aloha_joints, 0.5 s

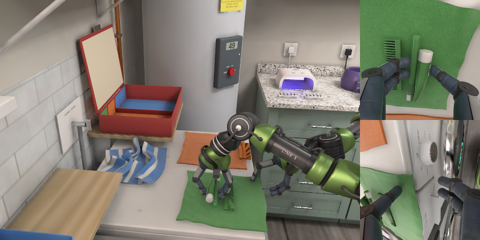R joints -45 -30 115 -70 -46 -100, 387 -92 0, 53 0 -85, -85 1 -53, 62, tips 0 -40 146, 12 39 147, -12 39 147. L joints -27 11 95 -18 -70 -153, 556 18 37, 1 0 -100, 100 0 1, 30, tips 0 23 145, 12 -23 146, -12 -24 146. Torso joints 670. Base. Camera 561 791 628, 11 -90 -42, -99 -13 1
[-0.464, 0.199, 1.651, -0.313, -1.215, -2.667, 0.24, 0.000, 0.023, 0.145, 0.012, -0.023, 0.146, -0.012, -0.024, 0.146, -0.794, -0.529, 2.012, -1.220, -0.810, -1.750, 0.49, 0.000, -0.040, 0.146, 0.012, 0.039, 0.147, -0.012, 0.039, 0.147, 0.670, 0.000, 0.000, 0.000]

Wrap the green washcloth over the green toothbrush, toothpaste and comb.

[-0.490, 0.144, 1.724, -0.340, -1.250, -2.626, 0.12, 0.000, 0.019, 0.144, 0.012, -0.019, 0.145, -0.012, -0.020, 0.145, -0.793, -0.529, 2.012, -1.220, -0.809, -1.750, 0.50, 0.000, -0.041, 0.146, 0.012, 0.039, 0.147, -0.012, 0.039, 0.147, 0.670, 0.000, 0.000, 0.000]
